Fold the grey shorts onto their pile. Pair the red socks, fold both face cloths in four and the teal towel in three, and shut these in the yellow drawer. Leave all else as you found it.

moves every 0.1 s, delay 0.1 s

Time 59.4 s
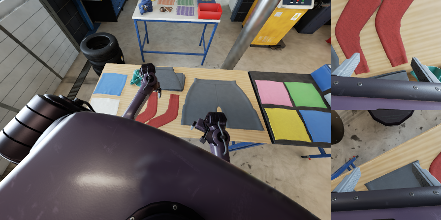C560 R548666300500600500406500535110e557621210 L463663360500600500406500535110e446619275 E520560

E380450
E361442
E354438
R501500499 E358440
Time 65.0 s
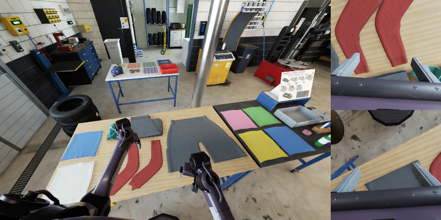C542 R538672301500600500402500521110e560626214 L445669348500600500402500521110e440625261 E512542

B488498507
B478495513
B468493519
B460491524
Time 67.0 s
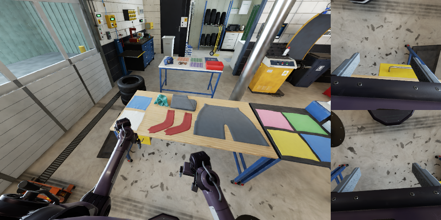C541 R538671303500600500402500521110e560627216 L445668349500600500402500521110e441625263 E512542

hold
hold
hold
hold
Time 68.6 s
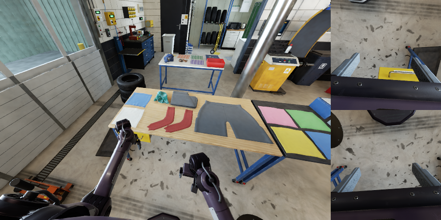C542 R538674301500600500402500521110e560626213 L445670348500600500402500521110e441625261 E512542

R500517499e499520502 L501518498e500520502
R500518499e499520502 L500519499e500520502
R500519499e500520502 L500519499e500520502
R500520499e500520501 L500519499e501520501
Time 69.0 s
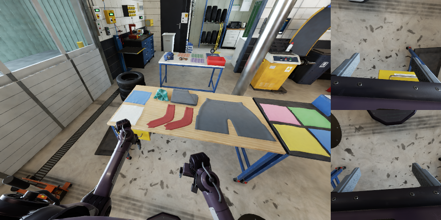C542 R538673301500600500402500521110e560625214 L445670348500600500402500521110e441624261 E512542

R501519499e499520501 L501518499e501520501
R501515499e499520502 L501515499e498519502
R500508499e499515502 L501508499e497514503
R500502499 L500501499
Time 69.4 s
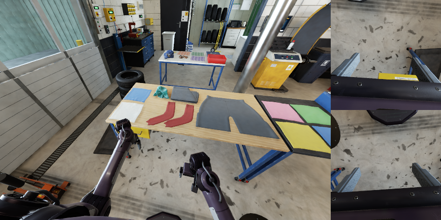C542 R538672301500600500402500521110e560626214 L445669348500600500402500521110e440625261 E512542

hold
hold
hold
hold
R496500496501503499496 L504499503502503499496
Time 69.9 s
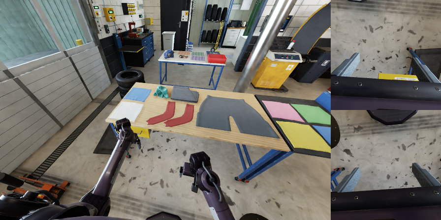C542 R538672301500600500402500521110e560626214 L445668348500600500402500521110e440625261 E512542

R490499493502506498488 L507499509503506498488
R485498490504509498500 L511498514505509496500
R481498488505512497479 L514498517507512495479
R479498486505514497500 L516498519507513495500
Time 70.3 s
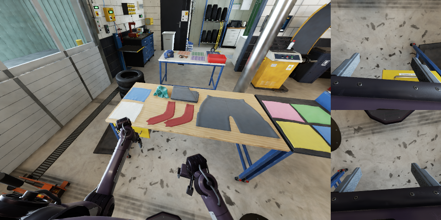C542 R531671297505600505406503534089e568626213 L449668354506600507406504534102e448625263 E512542

R479497486505514497492 L516498519507513495479
R479498485504513497500 L515498519508514495500
R479498485504513497492 L515498519508513495492
R479498485505513497500 L515497519507513495500
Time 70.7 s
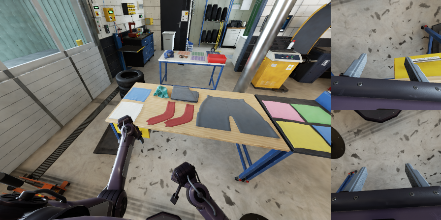C542 R522670291511599510416504553073e578624221 L456668363516597515415506553073e459623267 E512542

R481498487504512498500 L514497518507512496500
R489499492502508499500 L509498510505507497500
R496499496 L503499502
Le498502498
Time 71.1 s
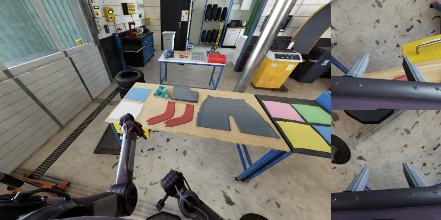C542 R517670288515598513423504563073e580623227 L460667368523595519423506563073e464621269 E512542

hold
L499499499500500500500
hold
R498500498501501500492 L502499501501501500492e496500502
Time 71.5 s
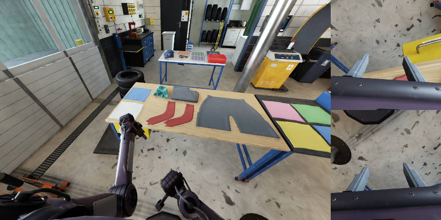C542 R517670288515598513423504563073e580623227 L460667368523595519423506563073e464621269 E512542

R490499493503506498500 L507499508504506498500
R482497488504512497483 L513498514506512495484
R479497486504514497500 L516497518507514494500
R482498486504512497500 L514498517507512495500
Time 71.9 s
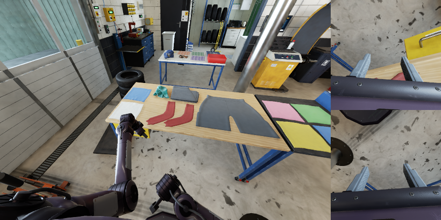C542 R511669285520597515431503572071e579622236 L464667373530593522431505572057e466619274 E512542

R490499491503507498500 L509498509
R497499496 Le494499506
hold
R500499498500500500492 L500499499501501500491e491500505
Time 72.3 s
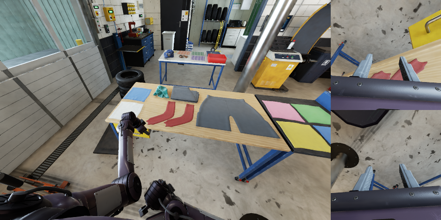C542 R507669281524596516438502578056e577622239 L467666377534591524437503578057e465618276 E512542

R493499495501504499500 L506499506503505498500e491496512
R484498489503510498496 L511498513505510496487e494492518
R483498489504511497500 L512498514505511496500
R488499491503508498500 L509498511504508497500
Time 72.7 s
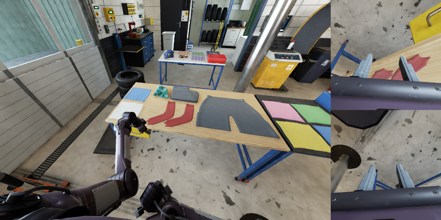C542 R502668278528594517447501585044e572622244 L471666381541588524447501585044e463615281 E512542

R494499493501504499500 L506497505503504498500
L503498500
hold
hold
